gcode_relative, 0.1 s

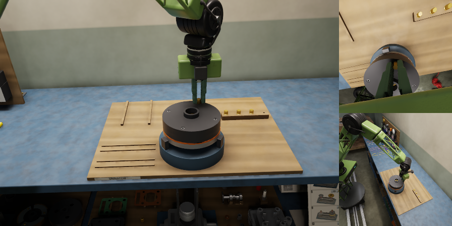R 875 -104 128, 0 0 -100, 56 -83 0, 12. Base. Camera 218 -441 538, 71 48 -51, 54 -84 -4

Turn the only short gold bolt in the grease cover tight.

G91 G1 X0.0 Y0.0 Z0.0 A0.0 B0.0 C-8.8 S9.1
